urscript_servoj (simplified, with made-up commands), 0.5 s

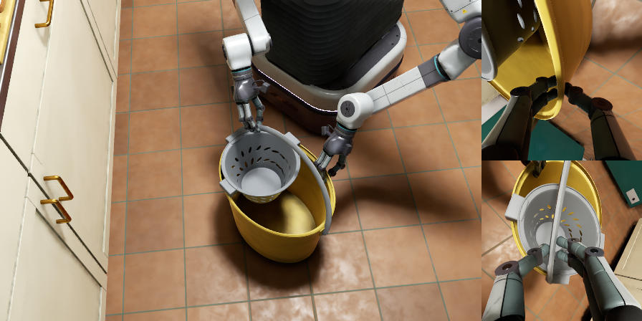R joints 33 8 -59 92 9 -47 42, 537 141 371, 32 57 -76, 88 13 47, 9, tips 0 -27 145, 12 0 147, -12 -1 145. L joints 24 61 -65 97 -25 -38 76, 474 372 271, 52 8 -85, -80 40 -45, 1, tips 0 7 145, 12 -11 148, -12 -12 147. Torso joints 22. Camera 1177 786 1645, -35 -40 -85, -69 72 -5
right: servoj([0.5793, 0.1314, -1.0354, 1.6136, 0.1592, -0.8261, 0.7380])
right: rq_move(238)
right: set_thumb([0.000, -0.027, 0.145])
right: set_index([0.012, 0.000, 0.147])
right: set_middle([-0.012, -0.001, 0.145])
left: servoj([0.4113, 1.0581, -1.1345, 1.6905, -0.4440, -0.6717, 1.3217])
left: rq_move(252)
left: set_thumb([0.000, 0.007, 0.145])
left: set_index([0.012, -0.011, 0.148])
left: set_middle([-0.012, -0.012, 0.147])
set_torso([0.022])

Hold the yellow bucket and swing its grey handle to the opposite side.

right: servoj([0.6233, 0.0604, -0.9304, 1.5699, 0.2736, -0.9375, 0.8716])
right: rq_move(243)
right: set_thumb([0.000, -0.025, 0.145])
right: set_index([0.012, -0.002, 0.145])
left: servoj([0.4105, 1.0572, -1.1351, 1.6879, -0.4445, -0.6709, 1.3224])
left: rq_move(255)
left: set_thumb([0.000, 0.006, 0.144])
left: set_index([0.012, -0.004, 0.146])
left: set_middle([-0.012, -0.006, 0.145])
